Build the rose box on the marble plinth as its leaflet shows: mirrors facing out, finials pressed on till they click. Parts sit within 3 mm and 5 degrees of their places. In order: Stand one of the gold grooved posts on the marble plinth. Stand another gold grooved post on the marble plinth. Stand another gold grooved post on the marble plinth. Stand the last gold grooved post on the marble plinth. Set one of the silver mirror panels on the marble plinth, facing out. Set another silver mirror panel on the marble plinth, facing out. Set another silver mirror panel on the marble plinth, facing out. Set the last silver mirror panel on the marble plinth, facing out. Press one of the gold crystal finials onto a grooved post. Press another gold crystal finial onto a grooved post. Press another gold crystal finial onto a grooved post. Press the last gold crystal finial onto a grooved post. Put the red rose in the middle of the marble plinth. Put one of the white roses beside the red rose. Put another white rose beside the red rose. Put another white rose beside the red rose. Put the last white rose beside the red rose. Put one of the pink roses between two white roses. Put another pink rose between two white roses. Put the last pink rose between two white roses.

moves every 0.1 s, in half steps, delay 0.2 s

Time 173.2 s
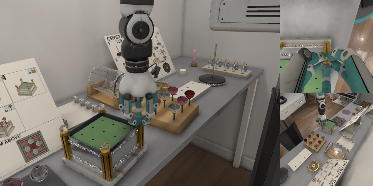C524 R497579377500600500503500400013t500486645i515495645m509512645r492512645l486496645e514416383

R503494501
hold
hold
R503504501t500515491i481505489m487484488r512486489l521504487
R503508501t500505497i493502496m495494496r504495496l508502496
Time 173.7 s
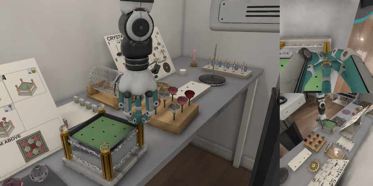C524 R497578377500600500503500400013t500486645i515495645m509512645r492512645l486496645e515415383

Rt500499500i500500499m500500499r499500500l499500500
R503500501i500500499m500500499
Ri500500499m500500499r500500499
Rt500499500i501500500m500500499r500500499l500500499
Rt500497500i502499500m501502500r499502500l498499500
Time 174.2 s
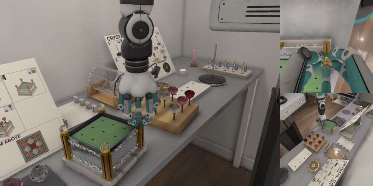C524 R497579377500600500503500400017t500484646i517495645m510514645r490513646l484496646e515416383

Rt500492500i507497500m504506500r496506500l492497500
Rt500492500i508497501m505507501r495507501l491496501
Ri505498501m503505501r496505501l493497501
R503494501t500498501l497499501
R503474501i500500501m500500501
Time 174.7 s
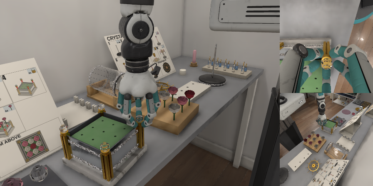C524 R497579377500600500503500400032t500476646i523492646m514520646r486519646l477493646e515416383

R503450501
R503432501
R503428501
R501442502
R501462502
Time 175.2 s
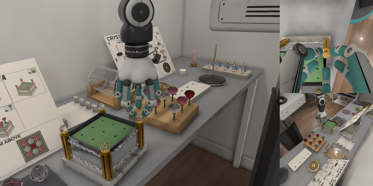C524 R497568377500600500503500400034t500475647i524492647m515520647r485520646l476492646e521408385

R500482500
hold
hold
hold
B499500500
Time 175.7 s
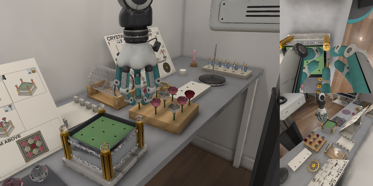C524 R497561377500600500503500400034t500475647i524492647m515520647r485520646l476492646e528402387

B491497500
B478493500
B463489500
B453486500
B448484500
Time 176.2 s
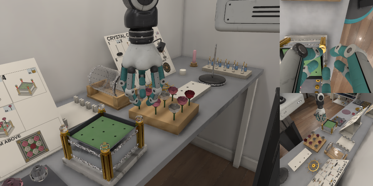C524 R502561377500600500503500400034t500475647i524492647m515520647r485520646l476492646e533402386

B450485500
B458488500
B471491500
B486496500
hold
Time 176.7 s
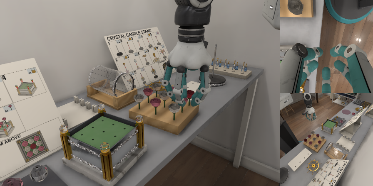C524 R530561373500600500503500400034t500475647i524492647m515520647r485520646l476492646e559402383

hold
hold
hold
hold
hold
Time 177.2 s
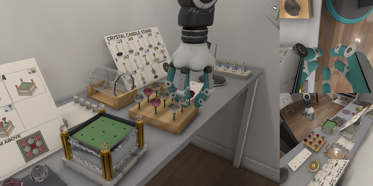C524 R531561373500600500503500400034t500475647i524492647m515520647r485520646l476492646e562402382

hold
hold
R509500527500494500500t500497500i503499500m502502500r498503501l498499500
R517500556500486500500t500494500i506498500m504505500r496505501l495498500
R524502589500476500500t500491500i509497500m506508500r495508500l491497500
R527502609500470500500t500493500r496506500
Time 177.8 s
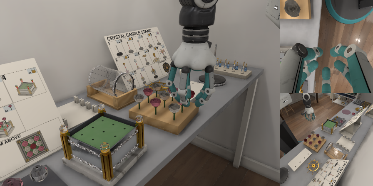C524 R532561375500600500505500400035t500474647i524492647m515521647r485521646l475492646e562402384

R531504621500468500500
R533504624500466500500
R533504626501466502500
R533504624503466501500
R528504611502470499500
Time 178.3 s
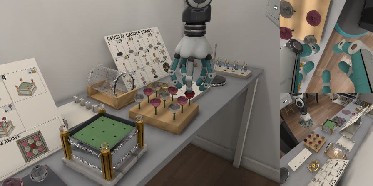C524 R538562403500600499531499405054t500465647i533489647m521528647r480528647l467489647e562400402

R525506595502474499500
R518518569502482499500
R513532545502488499500
R508530521
R504520507501498502500
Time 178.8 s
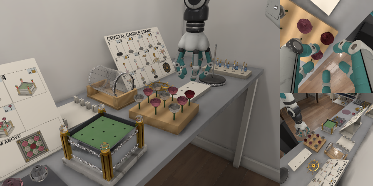C524 R545565430500600499554499416054t500465647i533489647m521528647r480528647l466489647e564403422

R503508501
hold
hold
R503514501
R502530504
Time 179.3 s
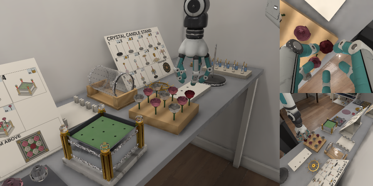C524 R546570433500600500556500417054t500465647i533489647m521529647r480528647l466489647e561407426

R502540504
R502544504
R503540501
R503532501
R503524501
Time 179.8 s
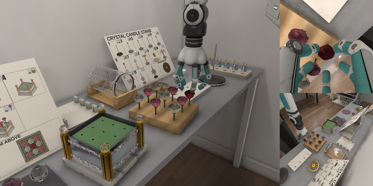C524 R546578433500600500556500417054t500465647i533489647m521529647r480528647l466489647e555414429

R503518501
hold
hold
R502498499
Rt500504500i496501500m498497500r502497500l503501500
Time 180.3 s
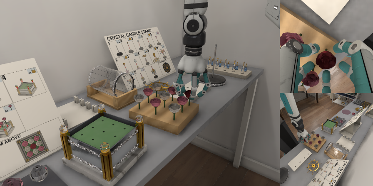C524 R546585433500600500556500417054t500465647i533489647m521529647r480528647l466489647e551420431

Rt500507500i493502500m496494500r504494500l507502500
Rt500510500i490503500m494492500r506492500l509503500
Rt500505500i495502500m497496500r503496500l505501500
Rt500505500i495502500m497495500r503495500l505502500
Rt500503499i495502498m497496498r503496498l504501498
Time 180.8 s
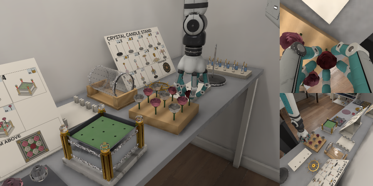C524 R546584433500600500556500417039t500474647i526491647m517523647r484522647l473491647e551420431

Rt500513494i482506491m489485491r511485491l517506491
Rt500521488i472509482m483476482r518476482l527509483
R503482501t500521488i472509482m483477483r518476482
R503452501t500519489i474508483m484478484r517478483
R503436501l525507485
R503442501t500519489r516477483
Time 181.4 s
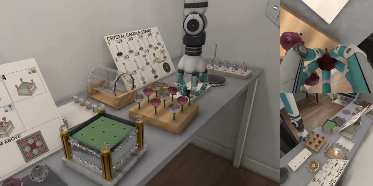C524 R545583433500600500556500417031t500477646i522493646m514519645r486519646l478493645e551419431

R503462501i473509482m483478483l526507484
Rt500520488r517476482
hold
hold
Rt500521488i472508482m483476482r518476481l527508483
